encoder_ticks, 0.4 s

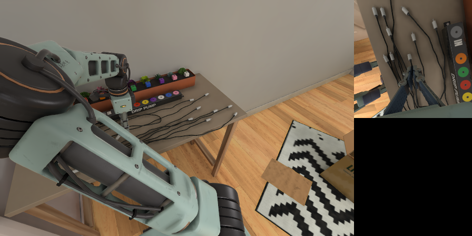R joints -60 41 -70 107 50 67 60, 485 106 841, 0 11 -99, 100 2 1, 3. Torso joints 210. Base. Camera -7 100 1348, 63 -30 -71, -43 -90 0
1361,2519,1248,3260,2613,2815,2731,3,210,0,0,2048

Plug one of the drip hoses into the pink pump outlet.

1369,2533,1261,3268,2630,2801,2718,0,209,0,0,2048
